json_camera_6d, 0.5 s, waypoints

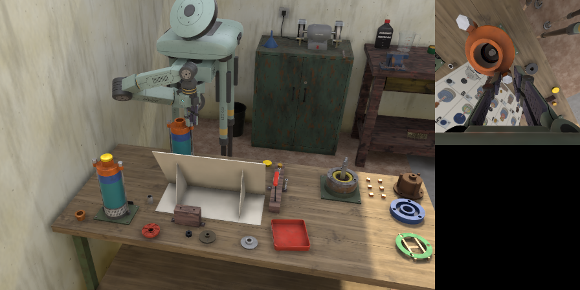R -124 -111 1786, 0 85 53, 73 -37 57, 25. Base. Camera 1142, 0 -85 -53
{"arm": {"position": [-0.124, -0.111, 1.786], "rotation": [-0.680, -0.389, 0.622, 0.733, -0.366, 0.573], "gripper": 0.025}, "base": [0.000, 0.000, 0.000]}

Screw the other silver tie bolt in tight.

{"arm": {"position": [-0.124, -0.111, 1.786], "rotation": [-0.678, -0.391, 0.623, 0.735, -0.364, 0.572], "gripper": 0.008}, "base": [0.000, 0.000, 0.000]}
